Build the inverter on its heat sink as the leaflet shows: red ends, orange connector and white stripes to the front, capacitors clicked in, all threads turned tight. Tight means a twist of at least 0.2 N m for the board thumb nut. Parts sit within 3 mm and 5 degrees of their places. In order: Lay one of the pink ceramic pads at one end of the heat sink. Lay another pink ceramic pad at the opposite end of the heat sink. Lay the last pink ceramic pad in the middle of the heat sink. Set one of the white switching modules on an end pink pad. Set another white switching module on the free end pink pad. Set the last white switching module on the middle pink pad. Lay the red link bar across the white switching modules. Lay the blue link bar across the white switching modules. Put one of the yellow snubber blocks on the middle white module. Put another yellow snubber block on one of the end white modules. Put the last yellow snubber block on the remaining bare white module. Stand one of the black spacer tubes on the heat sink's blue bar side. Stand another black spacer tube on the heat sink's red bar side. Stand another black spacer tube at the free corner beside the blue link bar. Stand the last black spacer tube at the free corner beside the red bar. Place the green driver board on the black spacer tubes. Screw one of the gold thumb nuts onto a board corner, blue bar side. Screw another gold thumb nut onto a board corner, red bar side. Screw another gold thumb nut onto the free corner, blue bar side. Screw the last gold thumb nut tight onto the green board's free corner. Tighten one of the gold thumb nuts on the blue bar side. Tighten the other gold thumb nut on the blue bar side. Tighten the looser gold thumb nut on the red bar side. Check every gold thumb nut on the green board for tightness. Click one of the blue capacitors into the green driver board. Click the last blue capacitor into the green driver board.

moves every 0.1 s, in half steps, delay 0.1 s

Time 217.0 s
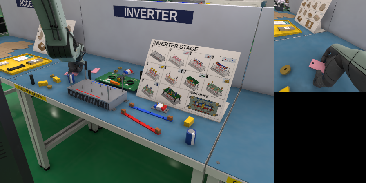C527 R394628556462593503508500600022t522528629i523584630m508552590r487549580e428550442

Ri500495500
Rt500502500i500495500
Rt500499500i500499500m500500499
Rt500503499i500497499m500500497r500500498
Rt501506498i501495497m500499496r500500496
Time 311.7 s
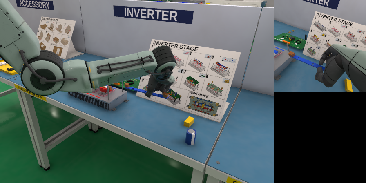C527 R512598446470593520555500584002t523539629i526567631m508554576r486551568e434552376

R398466566
R393484569
R393496569
R395502568
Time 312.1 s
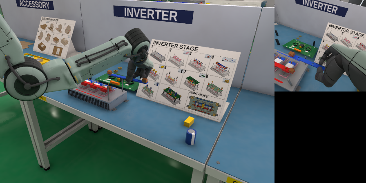C527 R489592461470593520555500584002t523539630i526567631m508554576r486551568e420556377

R394508566
R398518565
R409528560
R429538546
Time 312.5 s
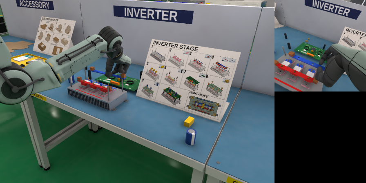C527 R466595476469593520554500584002t523540630i526567631m508554576r486551568e411558376

R459548525
R483542510
R496520502
R502504499
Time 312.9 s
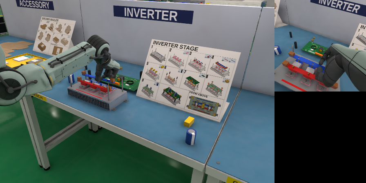C527 R457604481469593520554500584002t523540630i526567631m508554576r486551568e409558375

hold
hold
R502498499501500502500
R502498499499500503500
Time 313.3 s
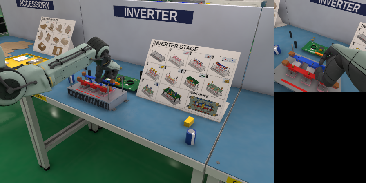C527 R458604481469593520554500584002t523540630i526567631m508554576r486551568e409558375

R501500502498498505500
R501500502496498506500
R502500499496498506500
R500500500498498505500t501510494
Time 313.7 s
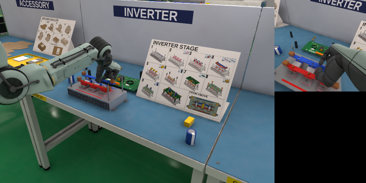C527 R458604481465592518553504584002t523540630i526567631m508554576r486551568e411558377

R500500500498498505500
R500498500495498504500
R501500502497498503500
R500506500
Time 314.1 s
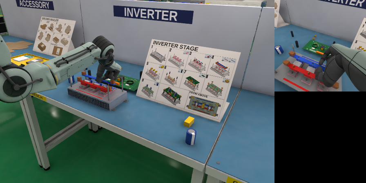C527 R458604481462591515552507585002t523540629i526567631m508554576r486551568e412557379

R499510498
R499510498
R500510500
R500510500
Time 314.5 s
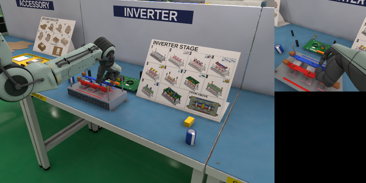C527 R458607481461591515552508585002t523540629i526567631m508554576r486551568e412557379

R500510500
R502510499
R502508499
hold
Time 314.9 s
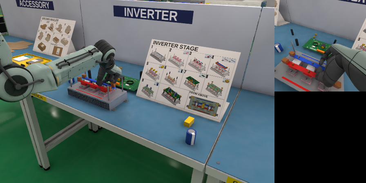C527 R458609481461591515551508585002t523540629i526567631m508554576r486551568e412557379

hold
Rt501508496i500494497
R500500500t501503499i500498499
Rt500499500i501500500
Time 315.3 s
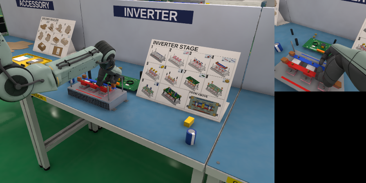C527 R458609481461591515552508585002t523540629i525567631m508554576r486551568e412557379

Ri500501500
Rt500499500
R497496499t500498500i500504500m500499502r500499502
R497476499t500496500i500506500m500499503r500499503
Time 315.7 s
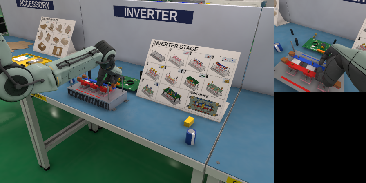C527 R458609481461591515552508585003t523539629i525568631m508554576r486551568e412557378

R500458500i499507499m500499507r500499506
R502452499t499499499m500499508r501498507
R500456500t500501500m500500507r501499506
R500474500t499502500m500500506r500499505
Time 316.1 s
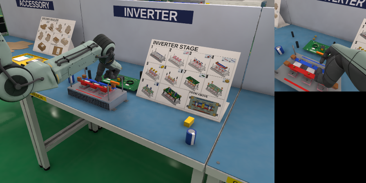C527 R458601481462591515552507585009t523536629i524575630m508552584r486549575e412557379

hold
R500500500r500500502
hold
hold
Rt501497505i498505507
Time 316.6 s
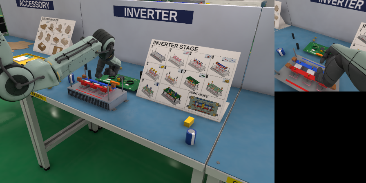C527 R458599481461591515552508585007t522537629i524576630m508552589r487549579e413557379

Rt500483515i496520517
Rt501469520i496537518
Rt501462513i498537509
Rt498467503i500526500
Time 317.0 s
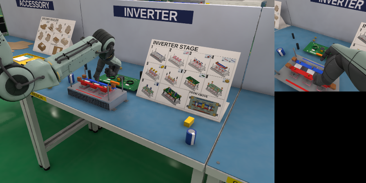C527 R458599481461591515552508585058t523506650i519614651m508552589r487549579e413557379

Rt496481498
Rt497492498
hold
R498496501t500503501i500498501
R490476507499496498500t500506501i500495501
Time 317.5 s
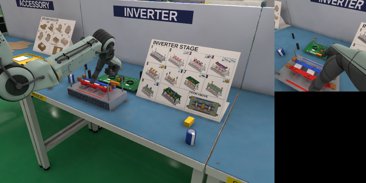C527 R458599481461591515552508585081t520487648i520623649m508552589r487549579e413557379

R478454514497488495500t500509501i500492501
R451448533495474489500t500510500i500491500
R424456550495462485500t500510500i500490500
R406470559495454480500t500511500i500490500
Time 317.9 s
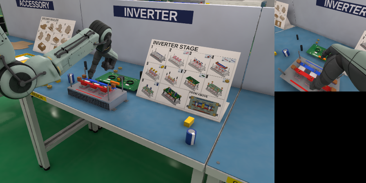C527 R450589486466594508540507592064t520499649i520612650m508552589r487549579e413556385

R401480563496450478500t500511500i500490500
R399490562499448478500t500511500i500490500
R398496560501448478500t500501500i500499500
R396498561505446478500t500506500i500494500m500500498r500500498
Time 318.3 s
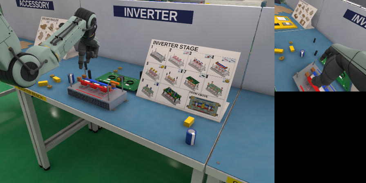C527 R429586499482598495503505600044t520512649i520599650m508552589r487549579e411553396

R396498561508448479500t499500500i500498500m500500501r500500501
R398500560511448480500t500503500i500497500
R398504560511448482500t500503500i500496500m500500501r500500501
R399514557514448483500t500509499i500491499m500500497r500500497
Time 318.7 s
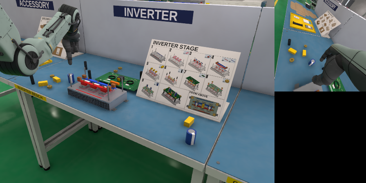C527 R406586513501600497464503593041t520514649i520597650m508552590r487549580e405549407

R404528555515450484500t500500499i499500500m499500500r500499500
R412550549516456486500t500498500i500504500r500500501
R426570540515462489500m500500502
R449582528511472495500i500502500
